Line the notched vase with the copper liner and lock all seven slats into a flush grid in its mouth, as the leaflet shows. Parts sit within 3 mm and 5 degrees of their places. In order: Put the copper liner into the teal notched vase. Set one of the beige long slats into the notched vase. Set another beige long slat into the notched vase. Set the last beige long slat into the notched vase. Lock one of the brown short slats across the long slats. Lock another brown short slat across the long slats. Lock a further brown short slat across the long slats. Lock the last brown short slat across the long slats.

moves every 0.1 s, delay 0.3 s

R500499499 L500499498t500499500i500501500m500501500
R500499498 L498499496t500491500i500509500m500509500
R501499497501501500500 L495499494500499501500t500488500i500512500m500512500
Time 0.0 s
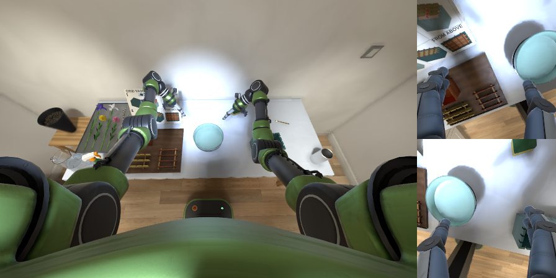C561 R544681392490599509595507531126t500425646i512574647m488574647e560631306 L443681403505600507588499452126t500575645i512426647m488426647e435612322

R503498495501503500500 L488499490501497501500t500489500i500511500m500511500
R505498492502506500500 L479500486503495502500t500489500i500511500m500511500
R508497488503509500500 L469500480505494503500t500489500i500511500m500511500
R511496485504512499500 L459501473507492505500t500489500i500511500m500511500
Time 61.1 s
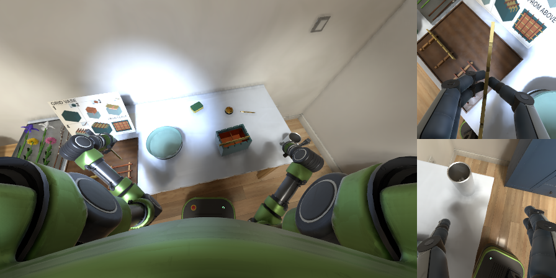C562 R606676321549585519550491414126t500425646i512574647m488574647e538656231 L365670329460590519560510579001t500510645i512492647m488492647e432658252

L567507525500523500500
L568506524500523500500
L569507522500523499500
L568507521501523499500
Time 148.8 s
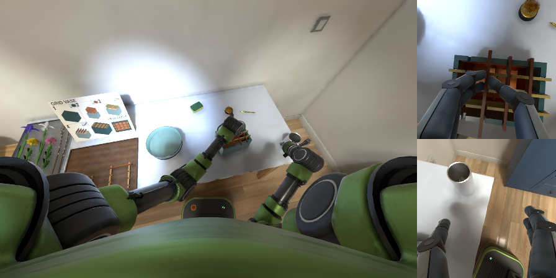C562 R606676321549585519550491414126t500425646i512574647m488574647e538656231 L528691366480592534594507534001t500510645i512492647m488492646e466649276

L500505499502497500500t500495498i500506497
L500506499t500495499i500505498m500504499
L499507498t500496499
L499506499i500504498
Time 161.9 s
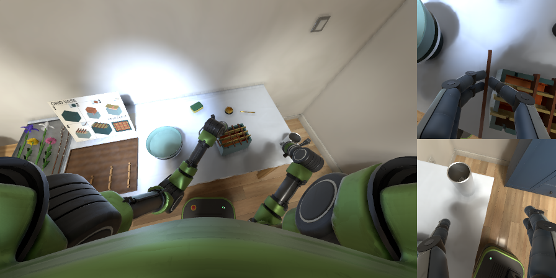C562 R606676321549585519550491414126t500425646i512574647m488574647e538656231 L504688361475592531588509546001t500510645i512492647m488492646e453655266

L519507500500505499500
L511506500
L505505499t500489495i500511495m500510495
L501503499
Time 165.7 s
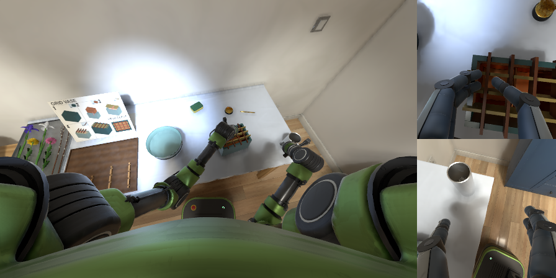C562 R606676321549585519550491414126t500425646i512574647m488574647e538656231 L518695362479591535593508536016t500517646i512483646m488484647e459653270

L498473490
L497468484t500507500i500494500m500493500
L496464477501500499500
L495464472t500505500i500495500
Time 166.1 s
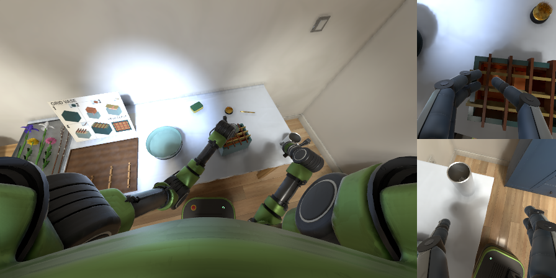C562 R606676321549585519550491414126t500425646i512574647m488574647e538656231 L518690362479591536593508536017t500517646i512483646m488484647e459653270

L494466466501500498500
L494468464501500497500
L493472462501501497500
L494475464501501497500
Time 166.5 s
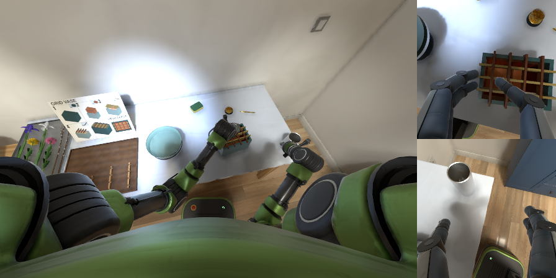C562 R606676321549585519550491414126t500425646i512574647m488574647e538656231 L517679354480591536593506536029t500524646i512478647m488477647e457654266

L494479468501501497500
L495483474
L497488482500500498500
L498493488
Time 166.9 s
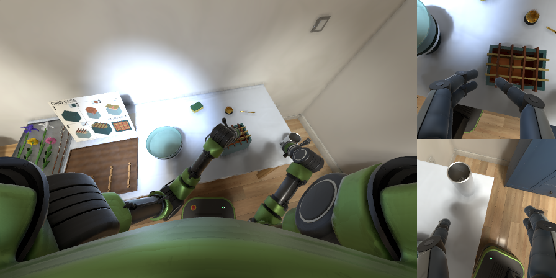C562 R606676321549585519550491414126t500425646i512574647m488574647e538656231 L515669342484591538594502535030t500524646i512477647m488477647e454656260

hold
L499498496
hold
hold
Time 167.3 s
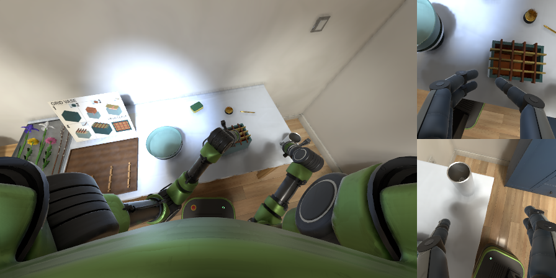C562 R606676322549585519550491414126t500425646i512574647m488574647e538656231 L514666337486591538594500535030t500524646i512477647m488477647e451657257

hold
hold
hold
hold
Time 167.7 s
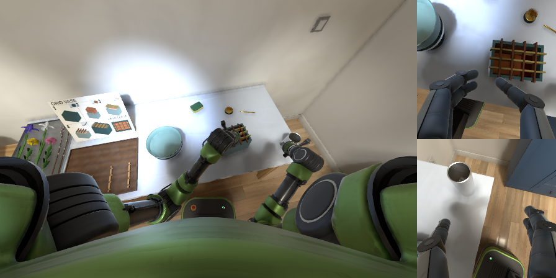C562 R606676321549585519550491414126t500425646i512574647m488574647e538656231 L514665336486591538594500535030t500524646i512477647m488477647e451657257

hold
hold
hold
hold
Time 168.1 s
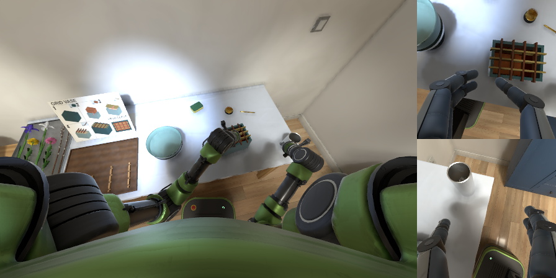C562 R606676321549585519550491414126t500425646i512574647m488574647e538656231 L514665336486591538594500535030t500524646i512477647m488477647e451657257

done
